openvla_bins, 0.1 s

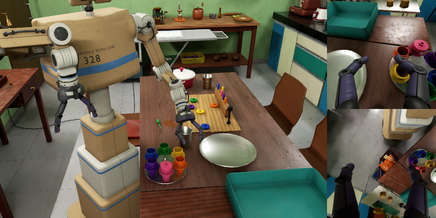R -312 43 1027, 2 88 48, 74 -34 59, 126, tips 0 -74 146, 0 74 147. L 129 141 1298, 24 89 -38, -96 15 -24, 61, tips 0 39 146, 0 -38 146. Base. Camera 882, -2 -88 -48

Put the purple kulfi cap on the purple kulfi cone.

128 128 128 128 128 128 255 128 128 128 128 128 128 137 119 142 127 116 121 123 128 128 128 128 128 128 128 128 128
